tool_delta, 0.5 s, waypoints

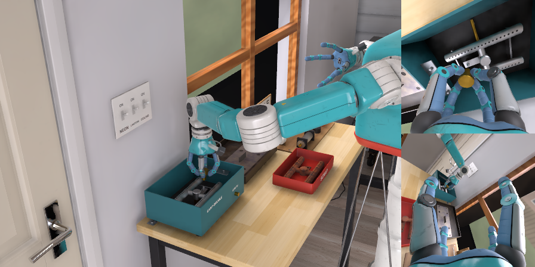R 386 475 1515, -88 7 -46, -47 -9 88, 126, tips 0 -73 123, 72 0 123, 0 72 123, -72 0 123. L -18 720 1257, 0 100 0, -13 0 -99, 20, tips 0 14 121, 18 0 122, 0 -19 122, -15 0 122. Base. Camera 824, -2 42 91, 100 4 0

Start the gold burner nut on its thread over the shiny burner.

L501500504500500501485t501470475i455498452m501545451r542498457 B500500500
